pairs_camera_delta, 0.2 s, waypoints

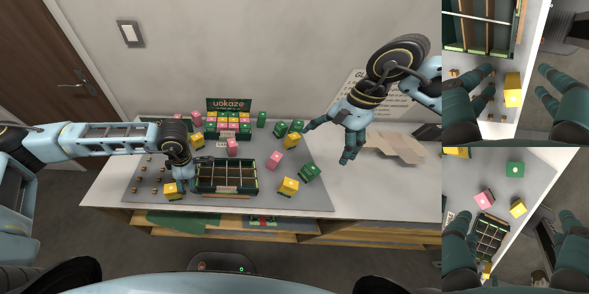R 311 -15 431, 0 64 77, 45 69 -57, 112, tips 19 -66 131, 19 66 131, -19 66 131, -19 -66 131. L -109 118 514, 1 64 77, 10 77 -63, 59, tips 18 38 131, 19 -38 131, -19 -38 131, -19 38 131. Base. Head 3 50. Camera 615, 0 -64 -77

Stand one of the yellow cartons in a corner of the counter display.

R: position x=+0 y=+0 z=+0 rotation rx=+0.0 ry=+0.1 rz=-0.1 | L: position x=-62 y=+5 z=+1 rotation rx=-0.5 ry=-2.8 rz=-2.5 grip=+1 thumb thumb_x=+0 thumb_y=+0 thumb_z=+0 index index_x=+0 index_y=-1 index_z=+0 middle middle_x=+0 middle_y=+0 middle_z=+0 ring ring_x=+0 ring_y=+1 ring_z=+0 | base forward=+0 left=+0 turn_left=+0.0
